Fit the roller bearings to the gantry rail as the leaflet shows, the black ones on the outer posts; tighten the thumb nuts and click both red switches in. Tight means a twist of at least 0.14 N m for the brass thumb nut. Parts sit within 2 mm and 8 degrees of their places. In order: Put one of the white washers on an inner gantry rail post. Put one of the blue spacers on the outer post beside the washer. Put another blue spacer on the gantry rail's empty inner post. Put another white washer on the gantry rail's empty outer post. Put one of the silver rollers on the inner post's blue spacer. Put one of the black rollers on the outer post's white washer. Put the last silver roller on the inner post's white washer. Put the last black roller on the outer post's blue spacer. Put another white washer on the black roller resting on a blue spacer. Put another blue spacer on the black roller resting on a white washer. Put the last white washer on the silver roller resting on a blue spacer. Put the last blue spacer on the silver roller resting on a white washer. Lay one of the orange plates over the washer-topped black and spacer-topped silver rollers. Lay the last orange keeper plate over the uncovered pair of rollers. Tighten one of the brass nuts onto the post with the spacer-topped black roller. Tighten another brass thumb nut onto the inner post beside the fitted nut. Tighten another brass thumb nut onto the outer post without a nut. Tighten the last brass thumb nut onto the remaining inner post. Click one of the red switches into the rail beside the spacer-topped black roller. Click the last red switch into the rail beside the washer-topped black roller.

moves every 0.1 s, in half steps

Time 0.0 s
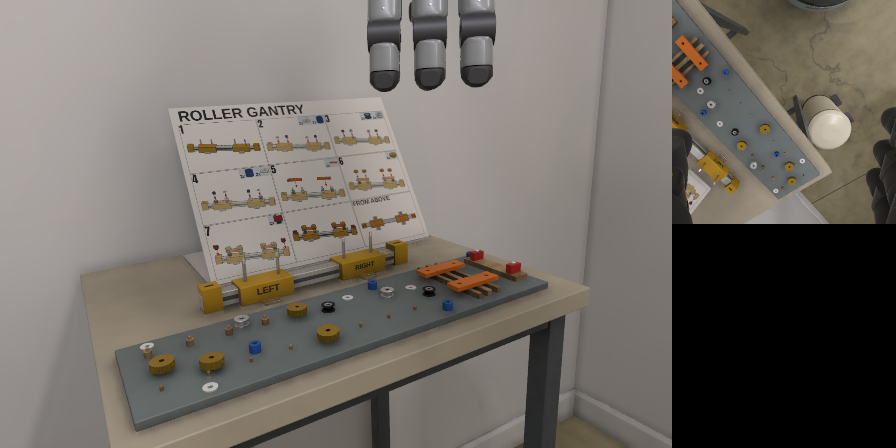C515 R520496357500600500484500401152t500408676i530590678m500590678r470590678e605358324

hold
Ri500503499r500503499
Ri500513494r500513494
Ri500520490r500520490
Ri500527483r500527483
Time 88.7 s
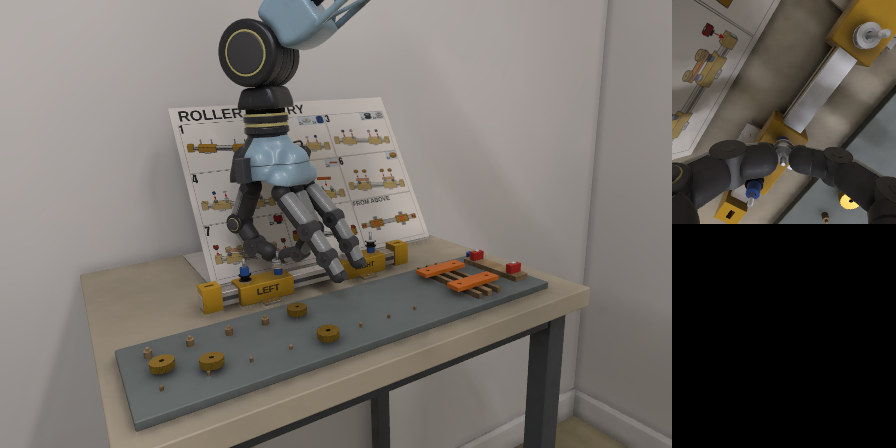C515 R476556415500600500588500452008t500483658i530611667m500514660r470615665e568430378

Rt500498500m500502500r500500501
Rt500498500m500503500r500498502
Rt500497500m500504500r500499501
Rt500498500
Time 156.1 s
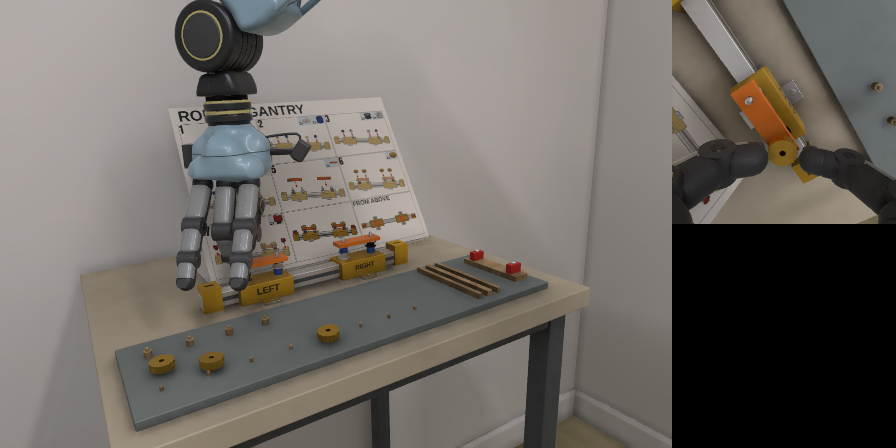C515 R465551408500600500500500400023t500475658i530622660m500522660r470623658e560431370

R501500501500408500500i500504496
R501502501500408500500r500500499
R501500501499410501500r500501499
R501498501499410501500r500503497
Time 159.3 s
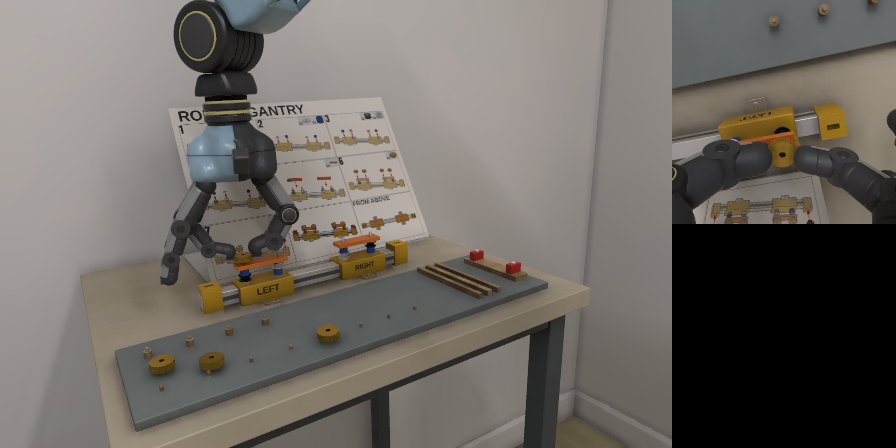C515 R464552407500600500402500482016t500478659i530594676m500518661r470597676e554428362

R497502503503594500500
R497502503501570501500
R499500501500532500500
R499502501500508500500
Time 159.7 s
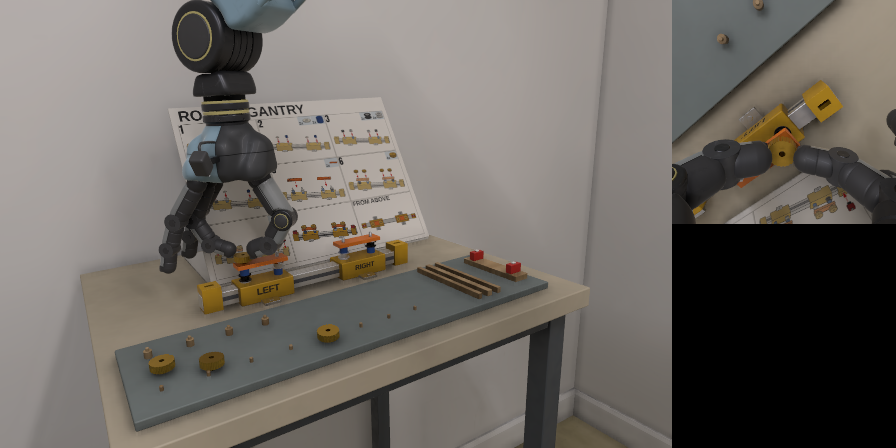C515 R464552408500600500402500521016t500478659i530594677m500518661r470596676e551427357

hold
Rt500518489m500472481r500499500
R499502501500500500500t500509495m500485492
R499502501500498500500t500499500m500499500r500501500
R500502500500494500500m500501500r500501500
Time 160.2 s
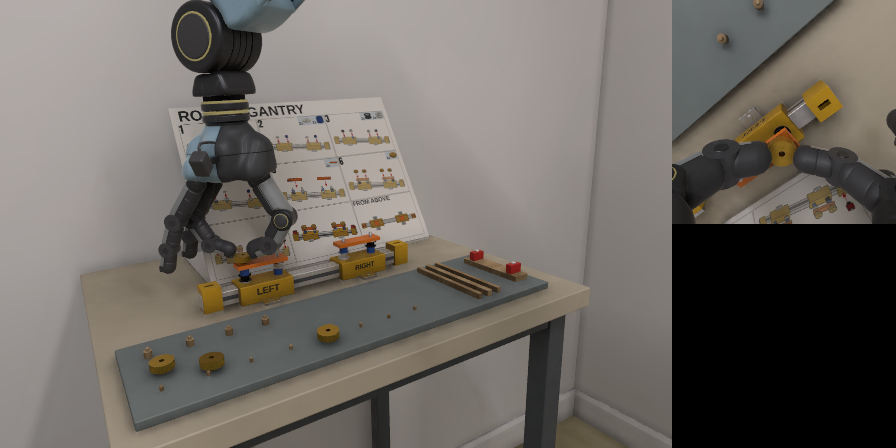C515 R464552408500600500402500520016t500478659i530594677m500517661r470595676e551427357

R500502500500490500500t500499500
R500500500500466500500t500499500m500502500
R501500499499434501500t500498500m500503500
R503500500499414501500t500495500m500504500
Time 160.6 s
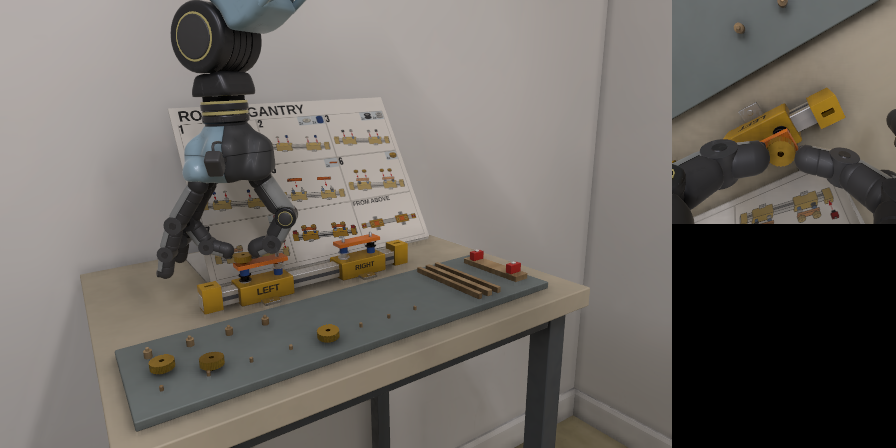C515 R464552407500600500400500494019t500476659i530594677m500519661r470596676e553427359

R503500500500408500500t500496500i500502499m500504500r500502499
R501500499500408500500t500499499i500516492r500515492
R501500499500408500500t500502499i500517491m500500499r500520488
R501500501500408500500i500520487r500519487
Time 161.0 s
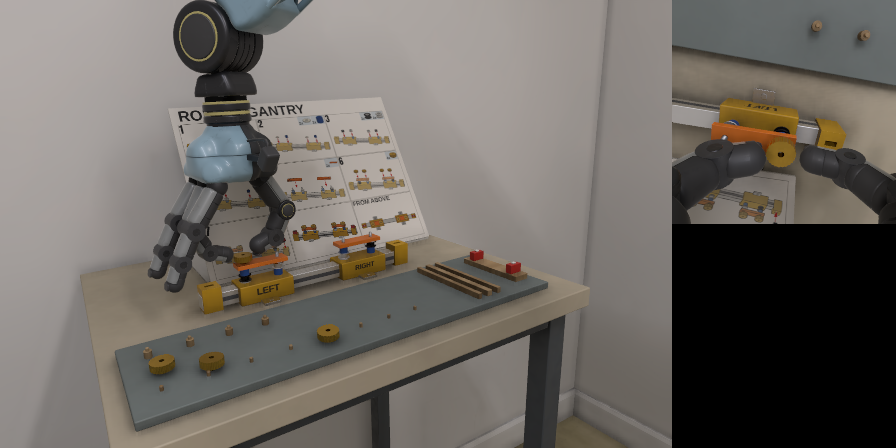C515 R464552407500600500426500433025t500474658i530607670m500523661r470609669e556428365

R500498500500408500500i500513490r500514489
R500500500500420500500t500501500i500512491r500509492
R501500501500452500500i500508494r500506495
R501500501
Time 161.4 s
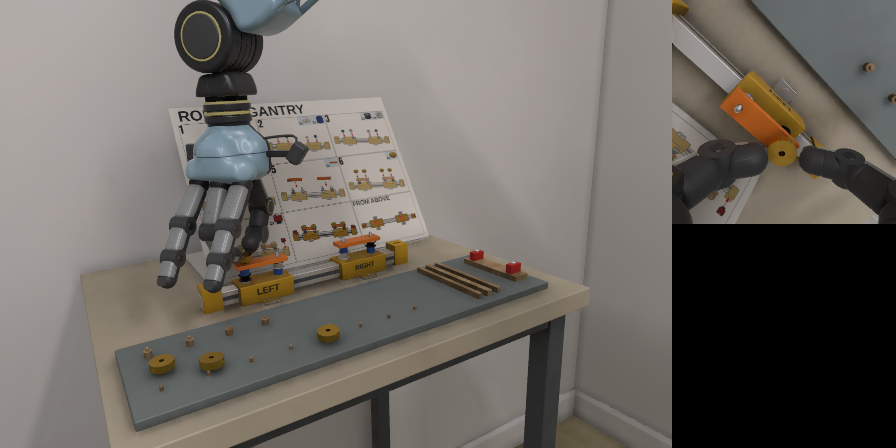C515 R465552408500600500472500404023t500475658i530623658m500522660r470623658e559430369

R500498500
Ri500501499
hold
Rt500501500m500499500
R500500500500502500500t500504500m500496500
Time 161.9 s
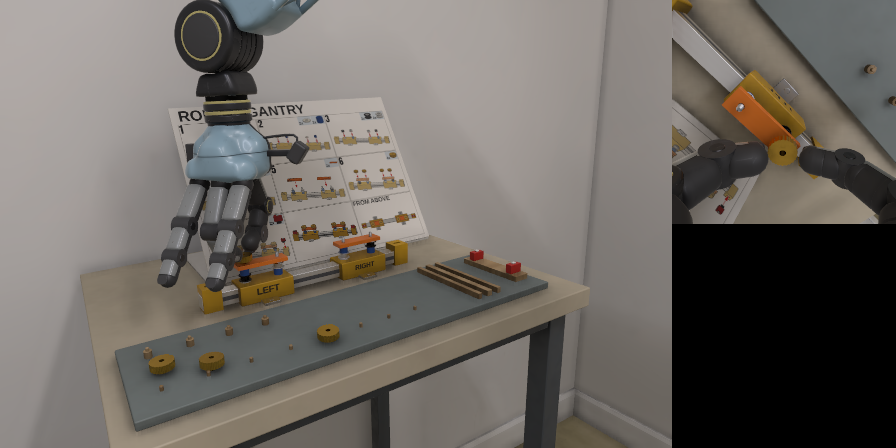C515 R465551408500600500472500404023t500476658i530623658m500522660r470625657e559430369

R500500500500504500500t500505500m500495500
R500500500500508500500t500505500m500495500
R500500500500512500500t500499500m500495500
R500500497500522500500t500503497i500500499m500492496r500498502
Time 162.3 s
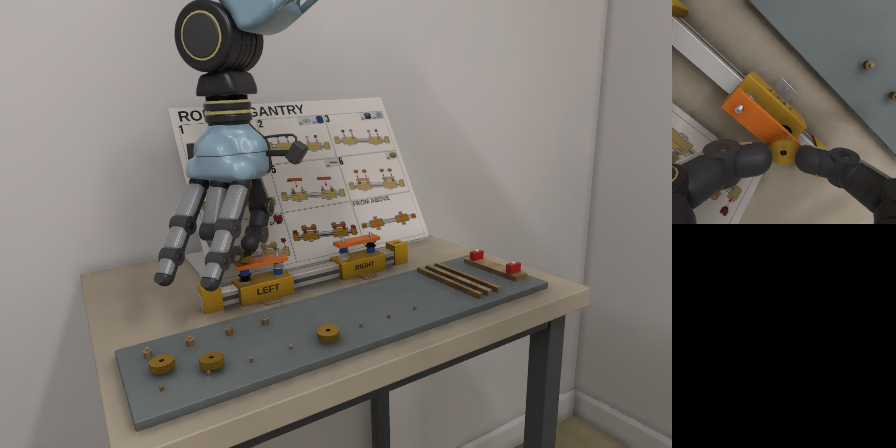C515 R465551408500600500467500406017t500478659i530623658m500518661r470625657e559430368

R500502497500532500500t500510493i500497502m500482489r500495504
R500500500500552500500t500518489i500494505m500474482r500493506e496498493
R500500500500574500500i500494505m500473482r500492506
R497500500500586500500t500520489i500495504m500472481r500492506
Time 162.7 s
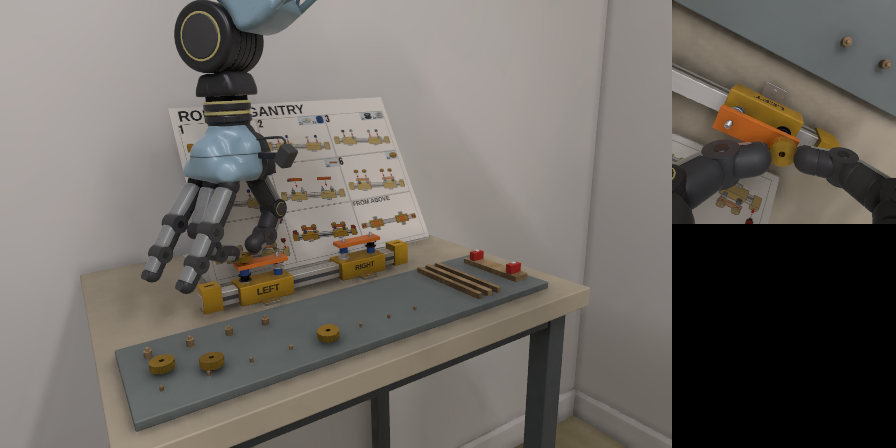C515 R465552407500600500435500424017t500478658i530614666m500518661r470618663e557429366

R497500500500590500500i500496503m500471481r500492506
R499500501500592500500i500496503r500492505
R499500499500590500500r500492505
R500500500500564500500i500498501r500492505
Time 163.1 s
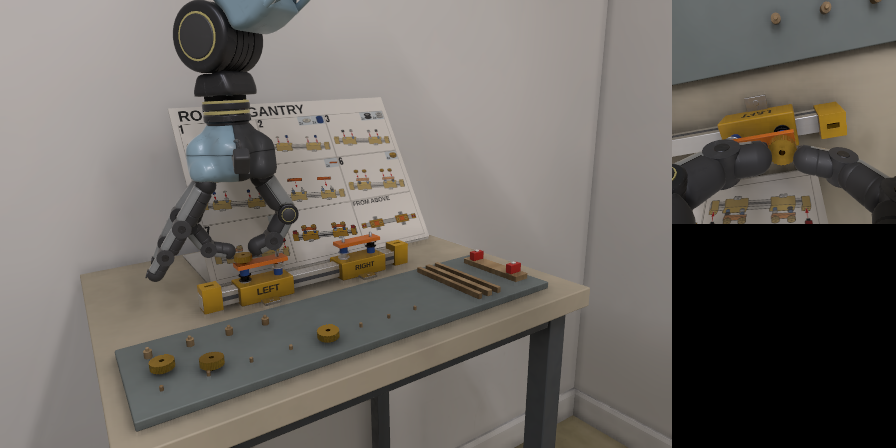C515 R464552408500600500402500479016t500478659i530610669m500517660r470607670e554428361

R499500499500530500500i500498501r500492505
R500502500t500520487r500493504
Ri500496502
Rt500518489m500474483
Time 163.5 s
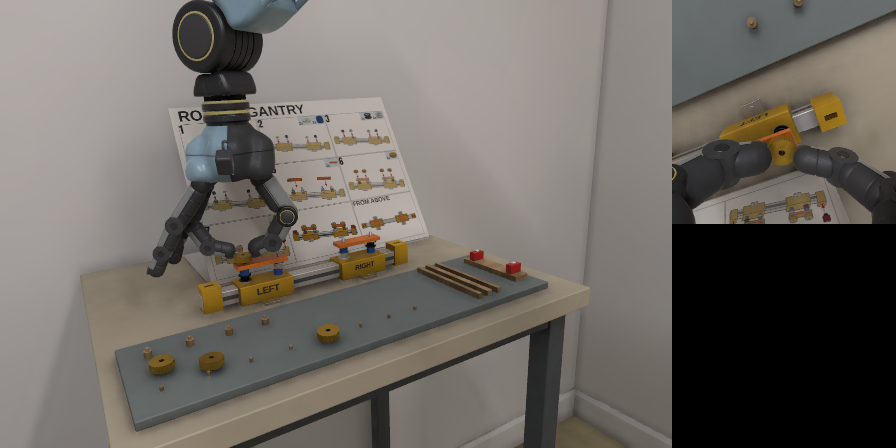C515 R464551408500600500400500492016t500478659i530604672m500518661r470599675e553428360

Rt500509496i500499500m500487494r500501500
Rt500499500i500503498m500499500r500502499
Rm500501500
Rt500499500
Rt500498500m500502500
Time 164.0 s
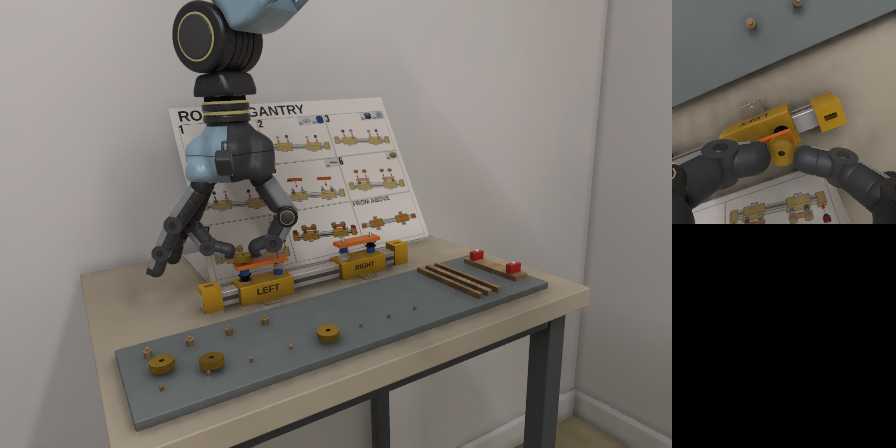C515 R464552408500600500400500492018t500477659i530607670m500518661r470601674e553428360

Rt500497500m500503500
Rt500495500m500504500
Rt500498500i500505497r500507496
Rt500500499i500511492r500515491
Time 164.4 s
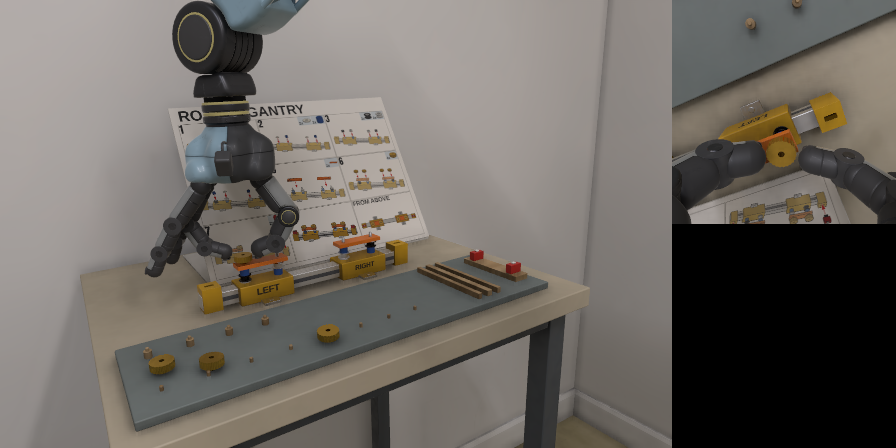C515 R464552408500600500400500492025t500474659i530610668m500522661r470605672e553428360

R500498500t500502499i500513490r500515490
R503486494500488500500i500511491m500500499r500511492
R510472488500470500500i500507494
R522472477500452500500i500504497r500505496
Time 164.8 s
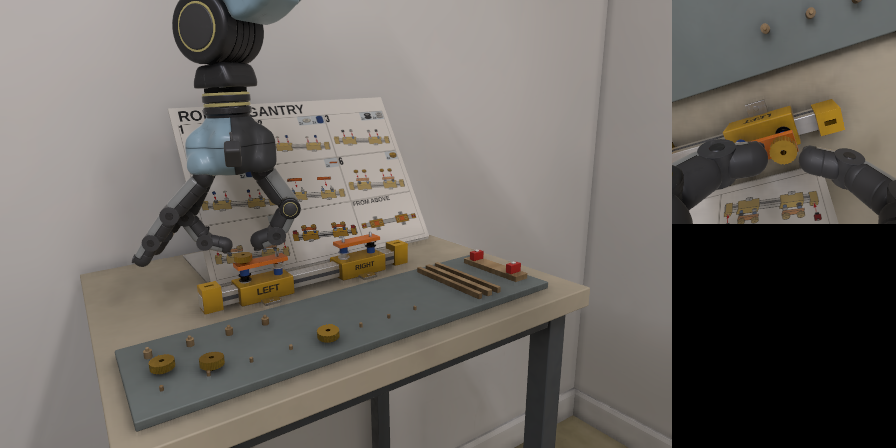C515 R465548406500600500402500478023t500475658i530623658m500522660r470618663e555425360

R532490464500440500500t500501500i500503498r500505496
R537504457500432500500r500505495
R537508454499430499500r500505495
R538508456499432499500r500505496
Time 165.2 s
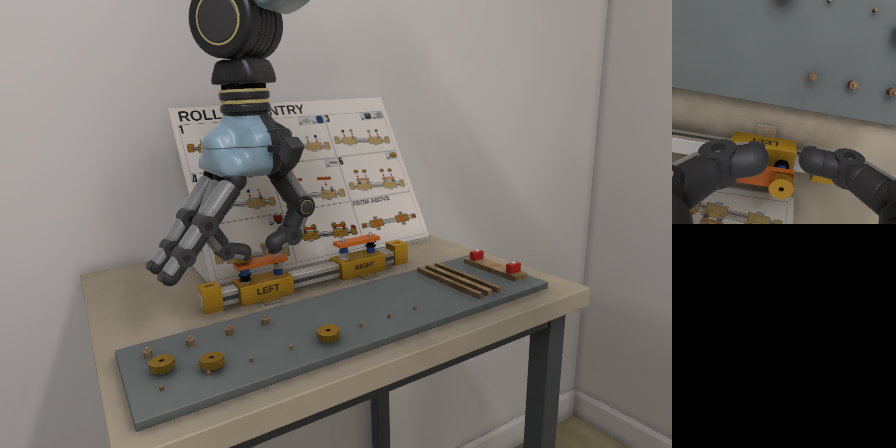C515 R472549398500600500421500439023t500476658i530625657m500522660r470620661e560416361

R538510456499432499500
R538510456499432499500
R537510454499432501500
R537510454499432501500
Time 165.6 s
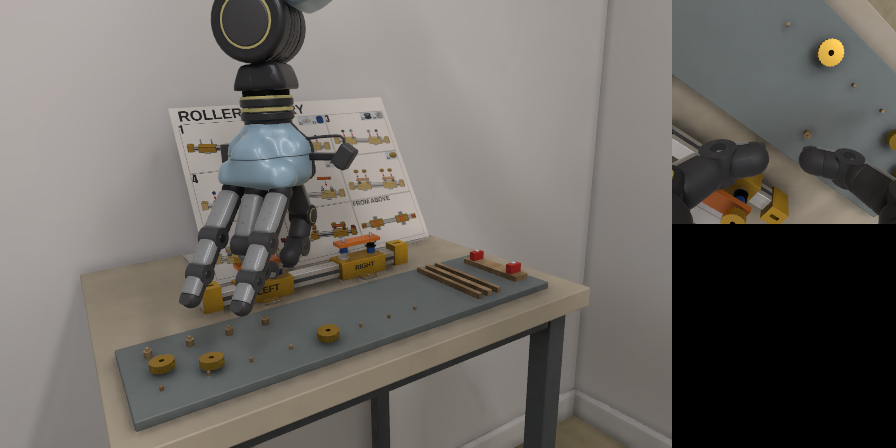C515 R480551389500600500461500408023t500476658i530625657m500522660r470625657e566410364

R538510456499432499500
R538510456499432499500e528488521
R538510456500432500500
R538510456500432500500
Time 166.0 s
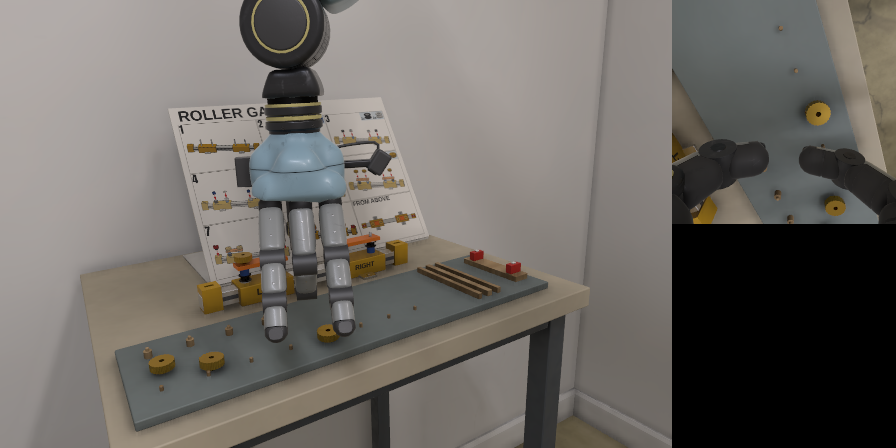C515 R488553379500600500511501401023t500476658i530625657m500522660r470625657e572407367

R535514456499434499500
R528520465497446500500
R521526478497464500500
R510520488499482499500
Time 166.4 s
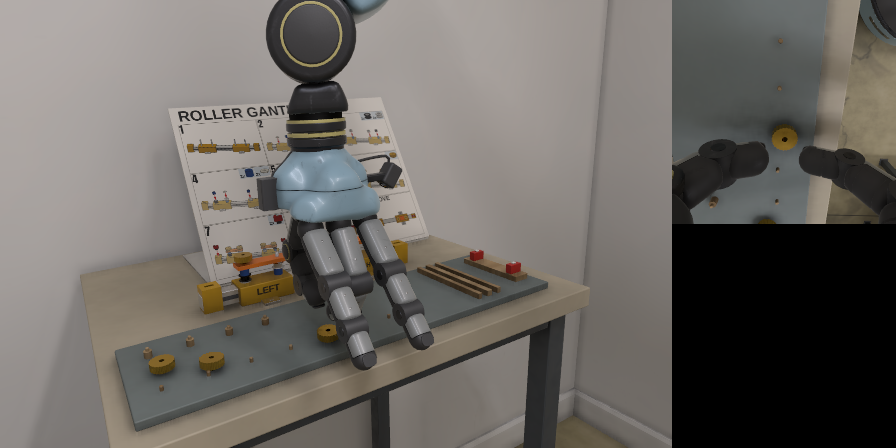C515 R494558372500600500550500414023t500476658i530625657m500522660r470625657e575407370

R502510496500494500500
hold
hold
R501510501
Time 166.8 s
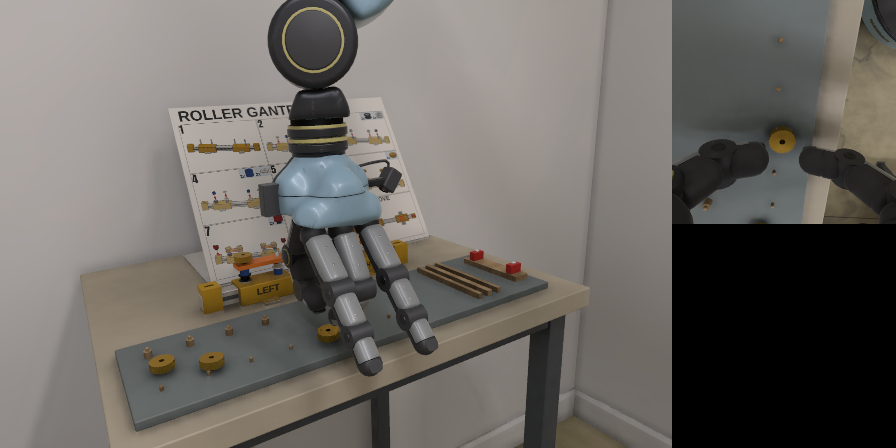C515 R494559371500600500551500414023t500476658i530625657m500522660r470625657e574408370

R501522501
R501524501
R500518500
R501510499
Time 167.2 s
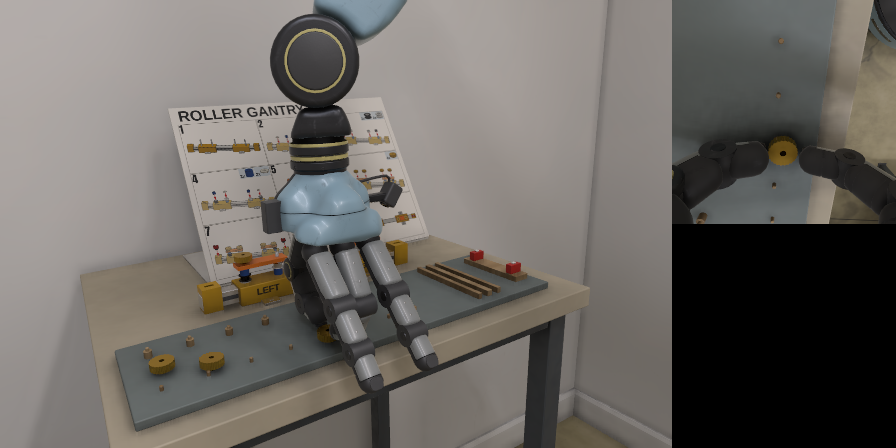C515 R494563372500600500551500414023t500476658i530625657m500522660r470625657e573410371

R500504500
hold
hold
Rt500502499m500498500
Rt500505499m500495500
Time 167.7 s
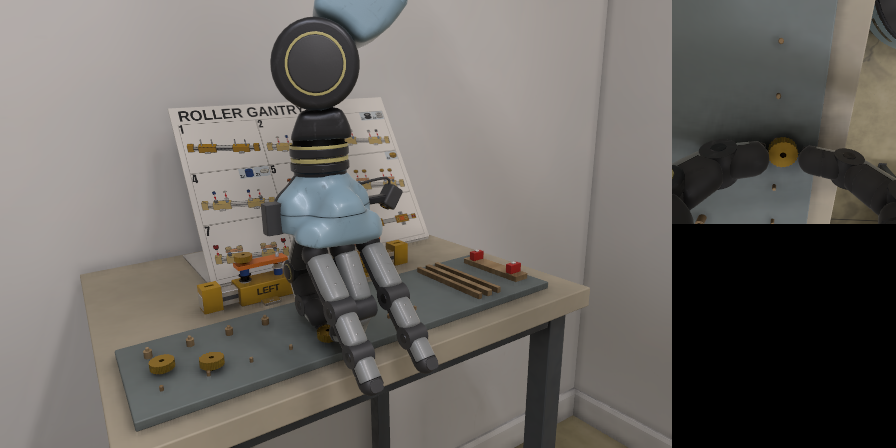C515 R494563372500600500551500414021t500477658i530625657m500521660r470625657e573411371

Rt500505500
Rm500495500
Rt500499500m500498499r500499501
Rt500501498i500498502m500495497r500496503
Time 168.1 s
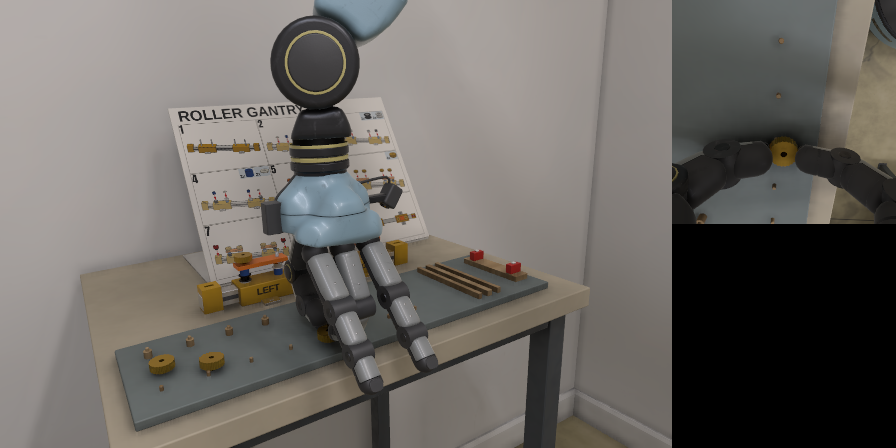C515 R494563372500600500551500414017t500478658i530625657m500519660r470625657e573410371

Rt500503497i500493506m500493496r500493506
Rt500504497i500491508m500493496r500493506
R500496500t500505498i500491507m500492497r500492506
R497476506500496500500i500492506r500492506
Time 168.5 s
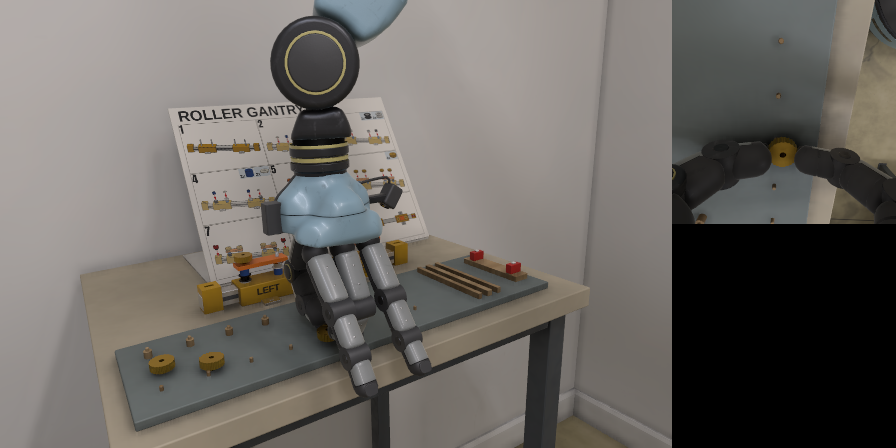C515 R494563372500600500551500414017t500478658i530613667m500518660r470615665e573410371

R492456515500488500500i500493505r500492506
R480450546500476500500m500492496r500492505
R468460577500464500500t500505497r500492505
R460470592499458499500i500501499r500492505
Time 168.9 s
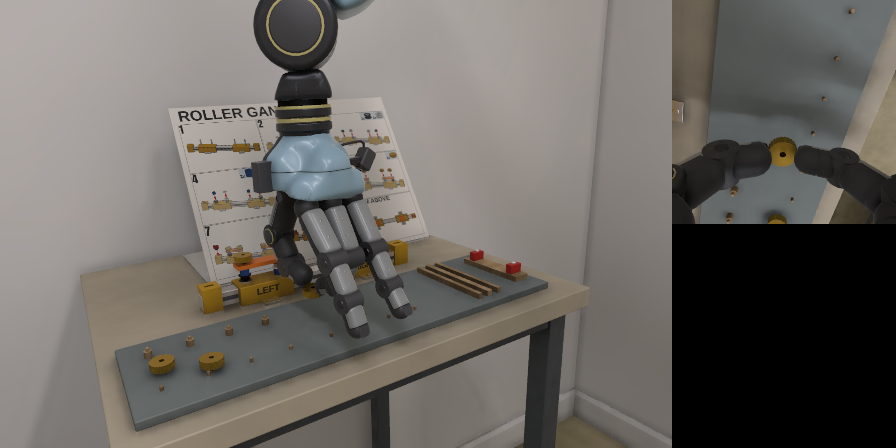C515 R489553383500600500568500426017t500478658i530606671m500518660r470606671e577410375

R459474594500458500500r500492504
R457476595500458500500
R457476595501458501500
R459478591500460503500r500496502
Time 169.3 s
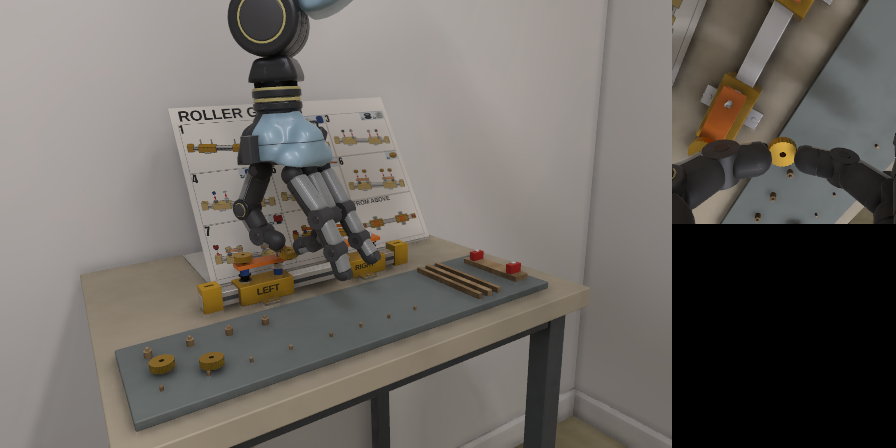C515 R481548403501600499587499451017t500478658i530603673m500518660r470598675e578422382

R465480580501466501500
R476492559501476501500
R482502536501484501500
R491504517
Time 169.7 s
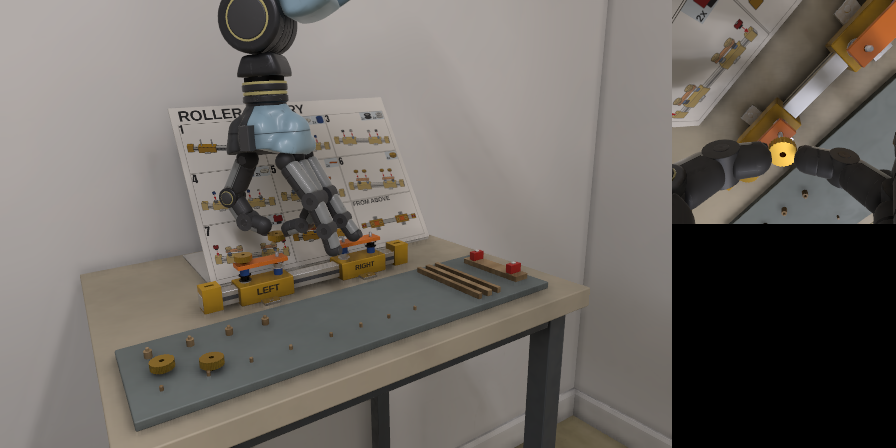C515 R476546415500600499594499466017t500478658i530603673m500518660r470595676e577431385

hold
hold
hold
R500504500
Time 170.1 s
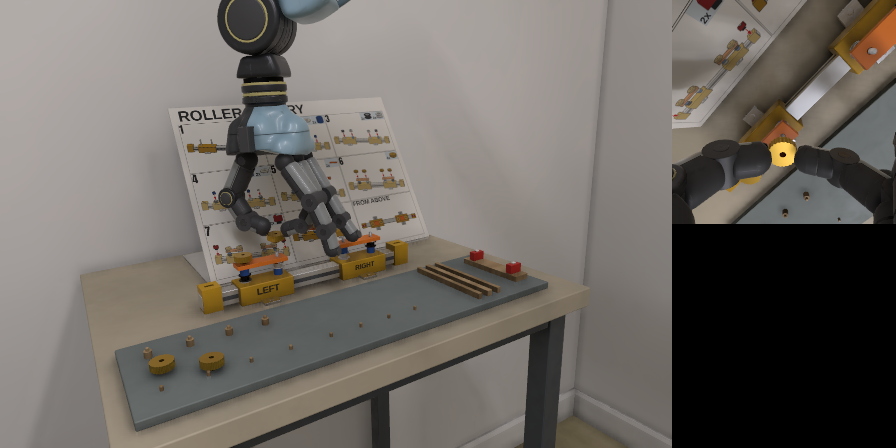C515 R476546415500600500594500466017t500478658i530603673m500518660r470595676e576431385

R500510500
R499514499
R499514499
R500512500
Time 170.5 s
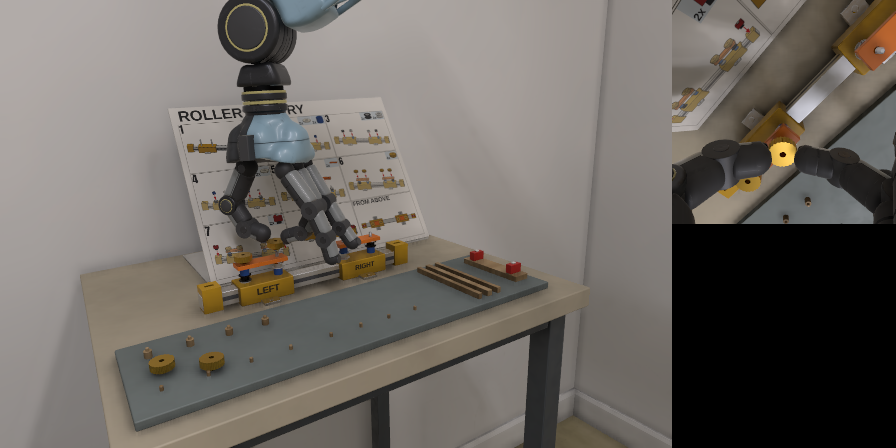C515 R476549415500600500594500466017t500478658i530603673m500518660r470595676e576433386

R500510500
R500508500
R501506499
hold
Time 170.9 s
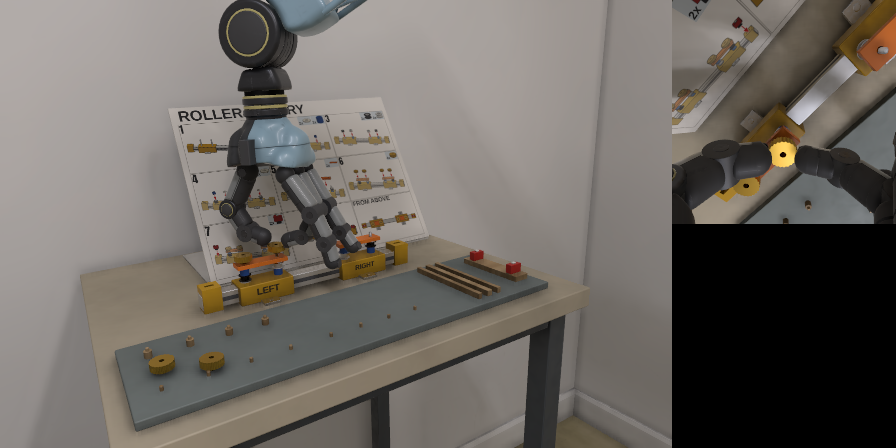C515 R476551415500600500594500466017t500478658i530603673m500518660r470595676e576433386

hold
hold
R500500500500516500500e501502501
R500500500500536500500
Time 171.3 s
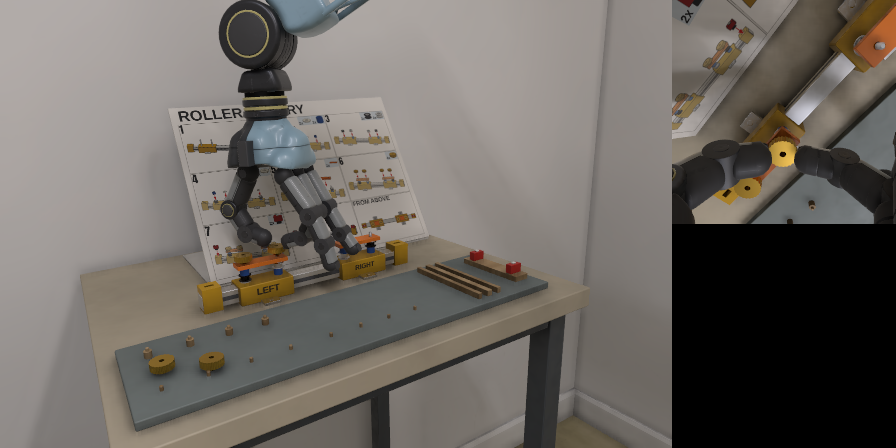C515 R476551414500600500591500458017t500478658i530603673m500518660r470595676e576433386

R500500500500560500500
R500500500500578500500
R499500499501588499500
R499500499501590499500
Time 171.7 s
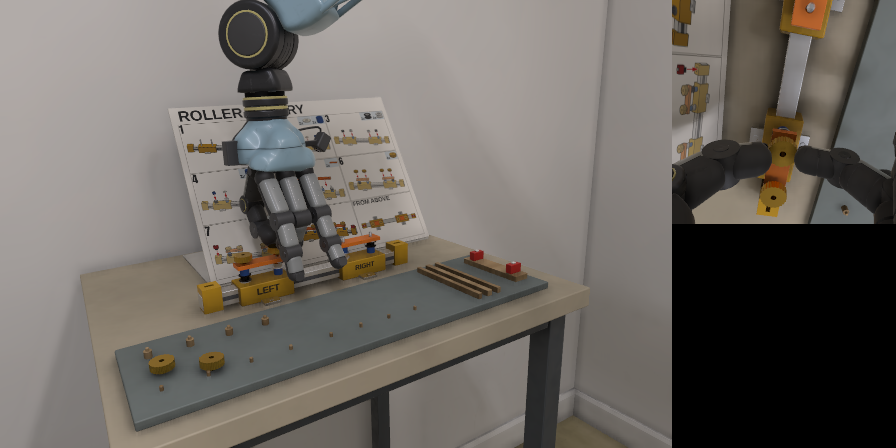C515 R476551414500600500554500416017t500478658i530603673m500518660r470595676e573430382

R499500499500590500500
R499500499500592500500
R499500499500592500500e485488481
R499500499501592499500
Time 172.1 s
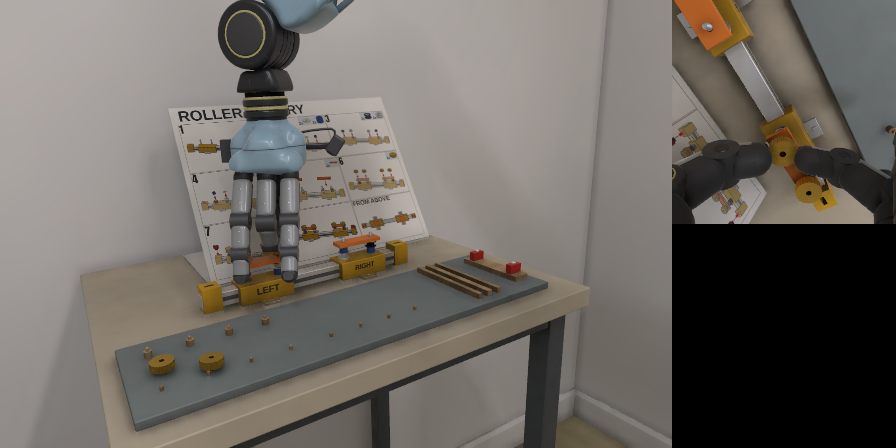C515 R476551414500600500489500401017t500478658i530603673m500518660r470595676e570427378

R497500500501590499500
R497500500500590500500
R497500500500592500500
R499500501500594500500
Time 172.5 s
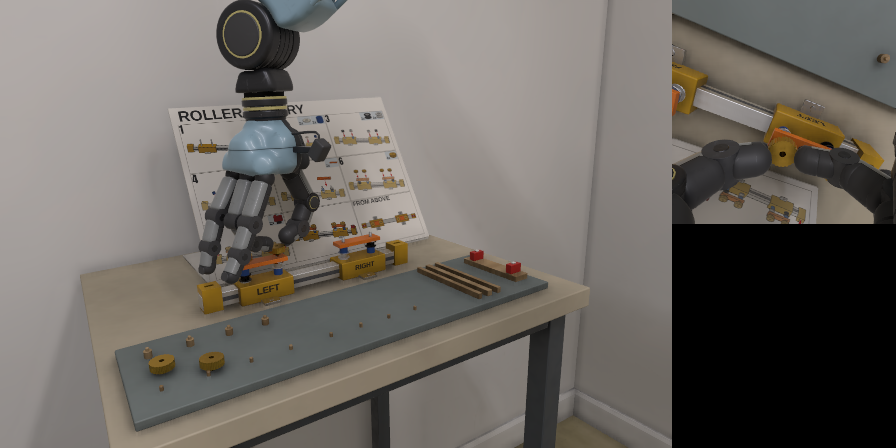C515 R475551414500600500429500430017t500478658i530603673m500518660r470595676e566424373

R497500500501594499500
R499500501501596499500
R497500503500596500500
R499500501501574501500
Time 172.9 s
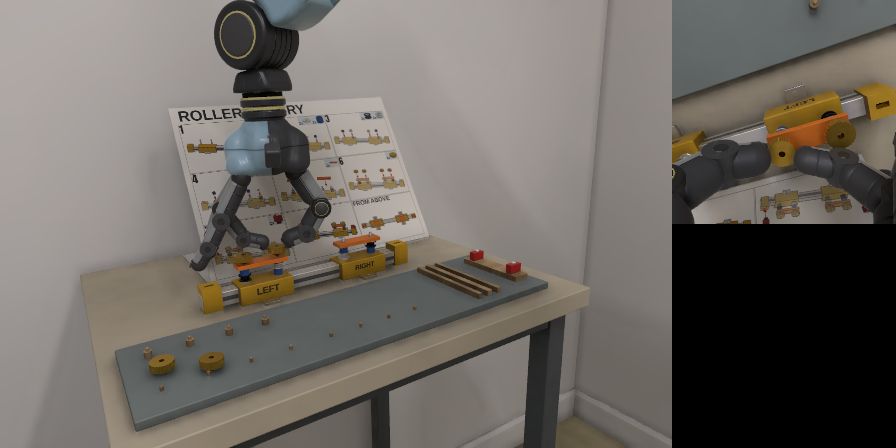C515 R475551414500600500400500491017t500478658i530603673m500518660r470595676e561422366

R499500501501536501500
hold
hold
R499500501499492499500t500504498i500504498m500494497
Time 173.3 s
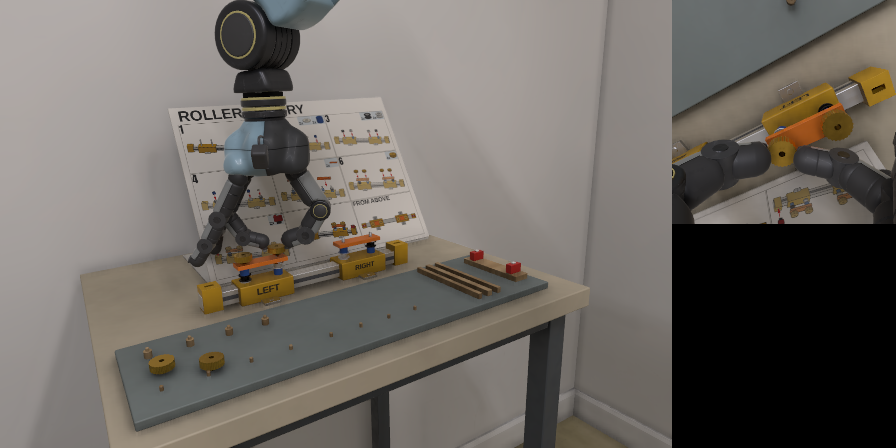C515 R475551414499600500400499500017t500478658i530603673m500518660r470595676e560422365

R499500501499482499500t500502499i500501499m500498499
R500500500500452500500t500499500i500499500m500501500
R501500499500420500500e523504528
R501500499500406500500t500499500m500502500
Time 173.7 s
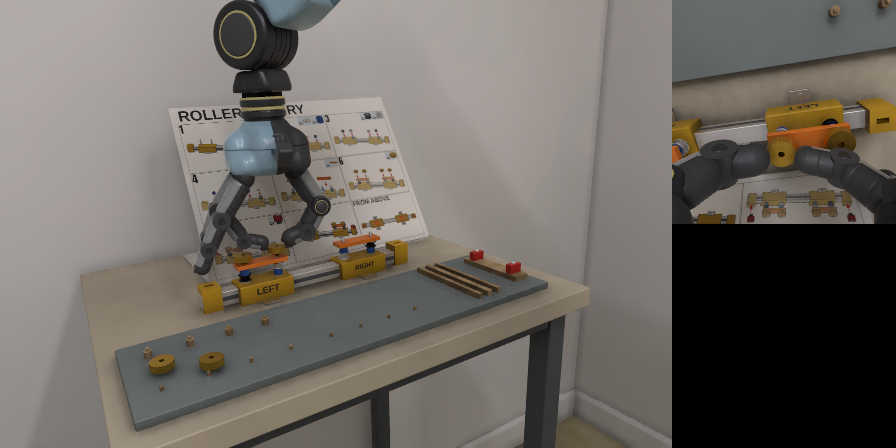C515 R475551414500600500408500460018t500477658i530602673m500518660r470595676e562423368

R503500500500404500500t500498500i500501500m500502500
R501500499500406500500i500510494m500503500r500512494
R501500499499408501500t500499500i500515490r500517491
R501502501499408501500i500513490r500516490
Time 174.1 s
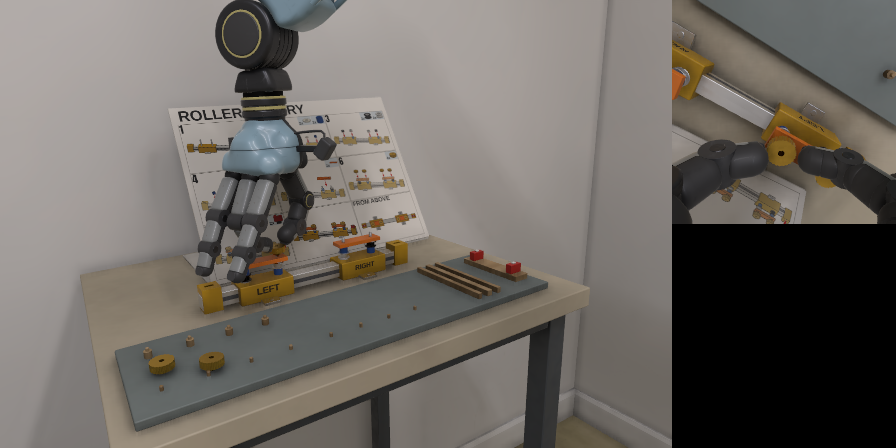C515 R475551414500600500455500411022t500476658i530613667m500521660r470609670e567425374

R501502501500408500500i500510492r500513491
R501500501500408500500i500509492r500511491
R501498499500408500500i500509492r500510492
R501500501500410500500t500501500i500508493r500507494
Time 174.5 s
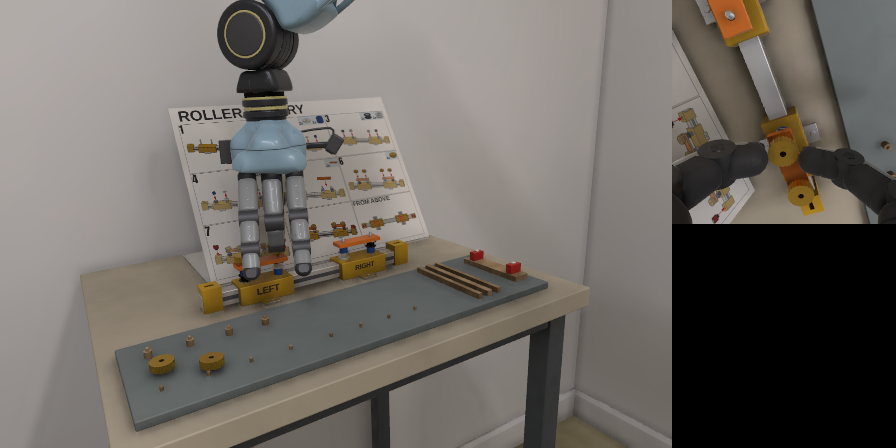C515 R476551414500600500522500402023t500475658i530619662m500522660r470622659e570427379

R500500500499410501500i500503497
R501500501499410501500i500505496
R500498503500412500500e518522525
R500500500500412500500
